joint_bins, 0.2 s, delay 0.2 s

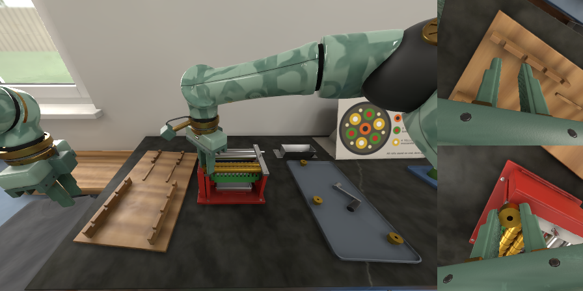R joints 130 2 -114 80 153 -91 144, 479 29 1067, 0 0 -100, 76 65 0, 23. L joints 128 74 -104 122 146 -121 15, 388 341 1060, 0 1 -100, 97 26 0, 22. Torso joints 296. Base. Head -1 34. Camera 171 -2 1349, 83 -1 -57, -1 -100 0

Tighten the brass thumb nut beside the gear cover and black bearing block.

128 127 128 127 128 128 128 87 128 128 128 128 128 128 128 50 128 128 128 128 128 128
